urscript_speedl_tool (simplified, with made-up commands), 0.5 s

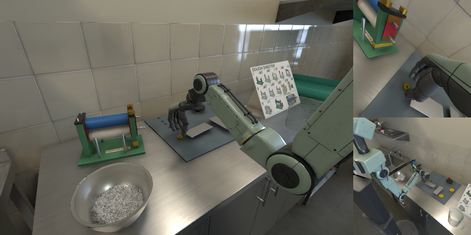R 5 386 653, 0 100 0, -63 0 78, 37, tips 19 28 149, 27 84 150, 6 84 149, -16 85 146. Base. Camera 448, -1 45 89, 100 2 0

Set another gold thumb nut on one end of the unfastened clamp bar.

speedl(in_tool([-0.003, -0.004, 0.009, 0.00, 0.00, 0.00]), a=5)
rq_move(172)
set_thumb([0.000, 0.000, 0.000])
set_index([0.000, 0.000, 0.000])
set_middle([0.000, 0.000, 0.000])
set_ring([0.000, 0.000, 0.000])
set_base([0.000, 0.000, 0.000])
